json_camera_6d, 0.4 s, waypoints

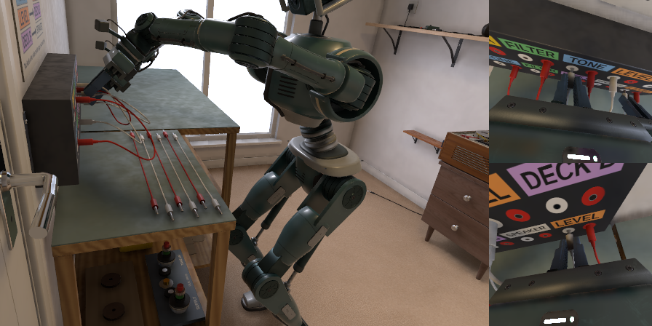R -446 -185 1021, -72 70 1, -39 -41 82, 12. L -373 -175 846, -71 70 2, -39 -42 82, 12. Base. Camera 448, 11 -91 -41
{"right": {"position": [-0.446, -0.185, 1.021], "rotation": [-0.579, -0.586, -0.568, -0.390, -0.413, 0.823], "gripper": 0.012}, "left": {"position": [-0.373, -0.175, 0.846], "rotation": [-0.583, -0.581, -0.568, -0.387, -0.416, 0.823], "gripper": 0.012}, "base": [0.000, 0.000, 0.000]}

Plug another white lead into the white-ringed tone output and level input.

{"right": {"position": [-0.466, -0.182, 1.013], "rotation": [-0.571, -0.594, -0.567, -0.387, -0.414, 0.824], "gripper": 0.000}, "left": {"position": [-0.394, -0.173, 0.838], "rotation": [-0.569, -0.593, -0.569, -0.386, -0.418, 0.822], "gripper": 0.000}, "base": [0.000, 0.000, 0.000]}
